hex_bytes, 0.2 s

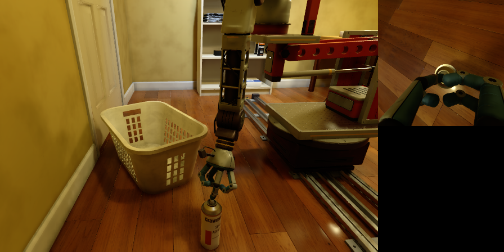R 76 493 567, -23 86 -45, -53 27 80, 0, tips 0 1 147, 18 11 108, -18 11 109, -18 -12 108. Camera 704, 0 41 91, 100 0 0

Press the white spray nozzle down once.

8427DA7887FF81F7B6FFF7FD7F3808800800800800800800800800800
